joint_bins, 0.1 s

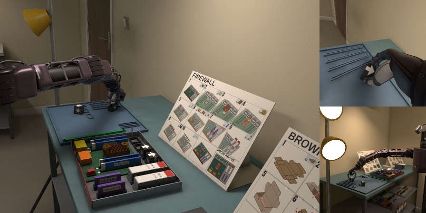R joints 91 18 -121 47 100 -30 46, 713 -104 46, 4 30 -95, 99 -12 0, 40, tips 12 13 105, 20 66 106, 5 65 106, -9 34 55, -18 33 50. Torso joints 644. Base. Camera -485 -886 554, 86 38 -34, 42 -91 4

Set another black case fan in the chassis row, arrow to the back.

128 128 128 128 128 128 128 105 128 127 128 128 126 128 128 129 128 128 128 128 128 128 128 128 128 128 128
